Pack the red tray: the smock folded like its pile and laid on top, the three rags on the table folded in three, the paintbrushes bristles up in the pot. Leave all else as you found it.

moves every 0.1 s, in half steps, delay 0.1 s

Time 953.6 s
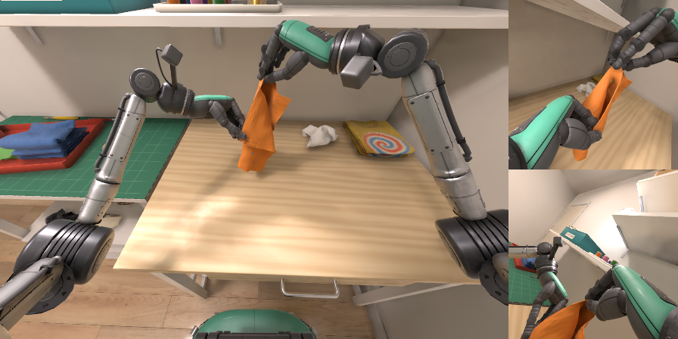C547 R504531346442571541443429542000t513537624i521546624m505548624r488547622l472549609e593570274 L493562339566564461449500414000t515463625i522450626m504452626r487453622l473451609e419579274 E500536

Lt504465483i497519491m501509494
Lm501509495
Li496519491
hold
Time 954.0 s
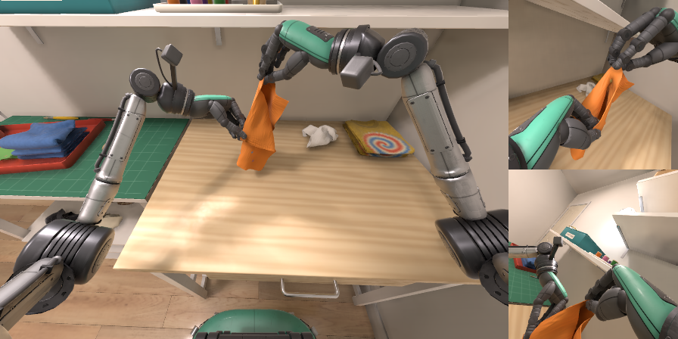C547 R504531346442571541443429542000t513537624i521546624m505548624r488547622l472549609e593570274 L493562339566564461449500414000t515460624i522449626m506452625r487453622l473451609e419579274 E500536

hold
hold
hold
hold
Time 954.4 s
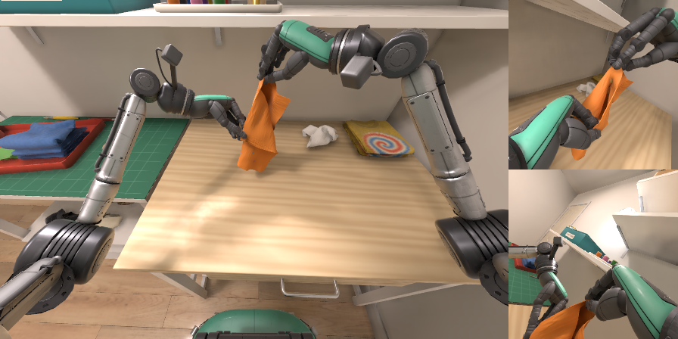C547 R504531346442571541443429542000t513537624i521546624m505548624r488547622l472549609e593570274 L493562339566564461449500414000t515460624i522449626m507452625r487453622l473451609e419579274 E500536

R504500498500506498500 L492490500514494505500
R508502498500514498500 L484480501527490511500
R508504494498516498500 L480474499531488512500
R508504494498516498500 L482474499529488511500
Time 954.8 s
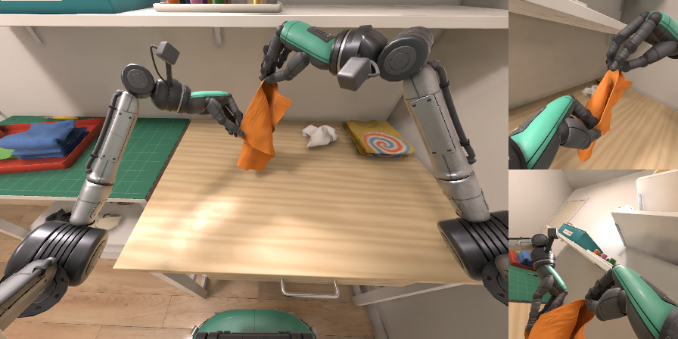C547 R506532346446572545446430546000t513537624i521547624m505548624r488547622l472549609e594570274 L490559340563573474453509412000t515460624i522449626m507452625r487453622l473451609e416578273 E500536

R508504496498516498500 L482474499529488511500
R508504496498516498500e508500496 L482474501531488510500
R508506496498516498500e506500496 L482474501531488512500
R508506496498516498500e502502496 L482474501531488512500
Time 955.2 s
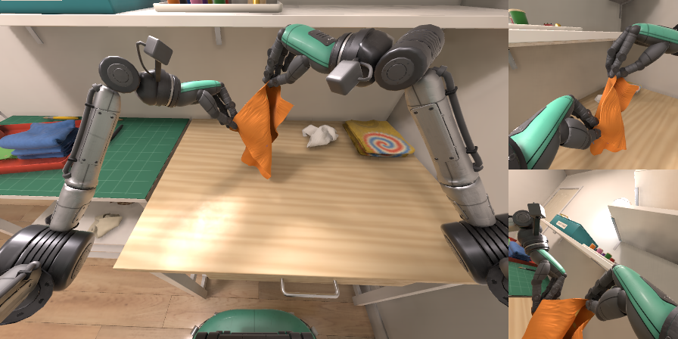C547 R507533345452573549450431553000t513537624i521547624m505548624r488547622l472549609e595570273 L487555340558581493459522412000t515460624i522450626m507452625r487453622l473451609e412578271 E500536

R508508496498516500500e498506496 L484472501531488510500
R506508494498516498500e498506498 L484472501529488511500
R506508496498518498500e496506500 L484472501529488511500
R506506496498518498500 L484472501531488512500
